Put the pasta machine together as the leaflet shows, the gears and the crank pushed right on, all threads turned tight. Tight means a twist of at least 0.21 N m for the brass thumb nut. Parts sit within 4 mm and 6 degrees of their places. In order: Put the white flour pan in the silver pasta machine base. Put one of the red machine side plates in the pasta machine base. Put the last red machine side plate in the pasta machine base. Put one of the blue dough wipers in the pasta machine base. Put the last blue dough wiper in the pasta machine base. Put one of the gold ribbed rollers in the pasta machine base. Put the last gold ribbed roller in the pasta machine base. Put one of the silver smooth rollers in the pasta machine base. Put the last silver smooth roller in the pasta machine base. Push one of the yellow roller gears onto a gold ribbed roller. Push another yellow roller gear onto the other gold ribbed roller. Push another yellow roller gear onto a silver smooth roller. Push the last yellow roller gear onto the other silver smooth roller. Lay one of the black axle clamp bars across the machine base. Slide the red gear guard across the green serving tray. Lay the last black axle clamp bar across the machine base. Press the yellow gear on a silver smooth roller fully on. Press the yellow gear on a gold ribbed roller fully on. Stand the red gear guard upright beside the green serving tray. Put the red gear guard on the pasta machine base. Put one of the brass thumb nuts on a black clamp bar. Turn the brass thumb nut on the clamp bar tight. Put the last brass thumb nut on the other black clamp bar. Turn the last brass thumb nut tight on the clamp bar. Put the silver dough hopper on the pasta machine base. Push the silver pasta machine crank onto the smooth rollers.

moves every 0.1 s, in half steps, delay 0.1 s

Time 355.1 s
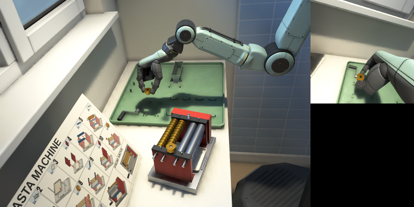C536 R477646473483593468411500545010t520535648i521575650m508554576r486552567e595626472

R567456395497446497500
R567458395499446497500
R567464395499446497500
R566472397497448497500
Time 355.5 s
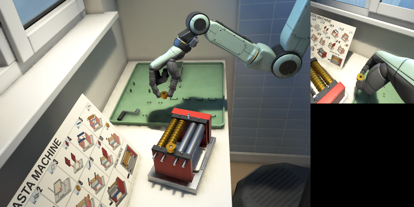C536 R492636450498593464400500507010t520535648i521575650m508554576r486552567e599627470

R562480402497450497500
R549496423497460497500
R532508448499474497500
R515512474499486497500
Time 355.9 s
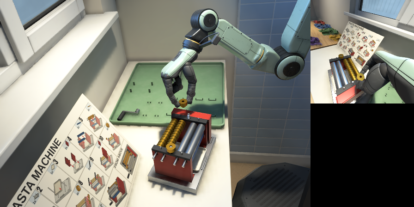C536 R506632430511593466404501472010t520535648i521575650m508554576r486552567e599627467

R504510491
R500506500
R500504500
R500502500
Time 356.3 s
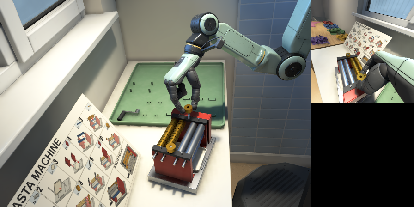C536 R508634426514593466406502466010t520535648i521575650m508554576r486552567e600627467

hold
hold
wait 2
R502502501499500502500
R502502501498500504500
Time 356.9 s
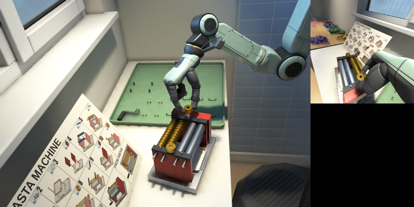C536 R508635426514593466406502466010t520535648i521575650m508554576r486552567e600627467

R501502503498500504500
R501504503498500504500
R501504503498500504500
R501504503498500504500
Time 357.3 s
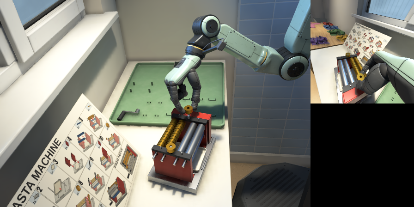C536 R509636427512593465406499466010t520535648i521575650m508554576r486552567e602628467

hold
R502500501
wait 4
R501502498
R501506498499500502500
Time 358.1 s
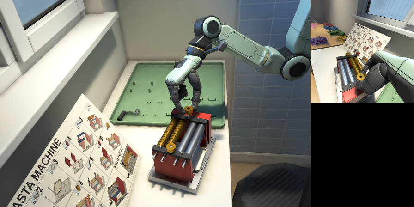C536 R509636427511593464406498466010t520535648i521575650m508554576r486552567e604628467

R500510500
R500510500
R500510500
R500510500
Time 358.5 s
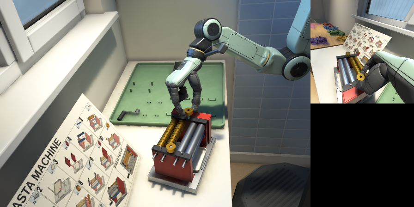C536 R509638427510593464406497466010t520535648i521575650m508554576r486552567e605628468

R500510500
R500508500
hold
hold
